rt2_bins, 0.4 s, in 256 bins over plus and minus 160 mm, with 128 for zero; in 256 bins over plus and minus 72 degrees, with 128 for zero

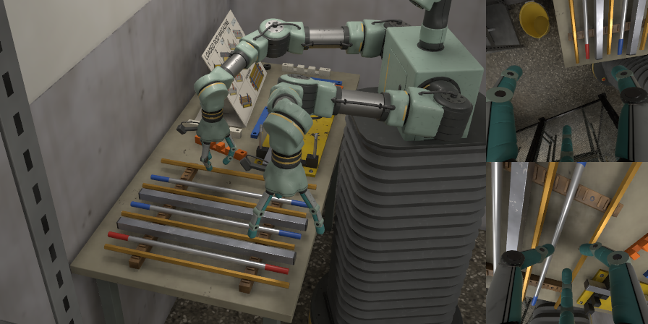R 603 -29 104, -1 0 -100, -50 -87 1, 46, tips 0 -31 146, 27 16 147, -27 15 147. L 465 438 280, 0 0 -100, 0 -100 0, 142, tips 0 82 147, 71 -41 147, -71 -41 147. Base. Camera 621 1390 1119, -6 -81 -58, -100 7 0

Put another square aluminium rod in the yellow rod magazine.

0 127 129 129 128 128 128 171 128 128 128 128 128 128 128 128 128 127 129 128 128 128 128 0 128 128 128 128 128 128 128 128 128 120 145 144
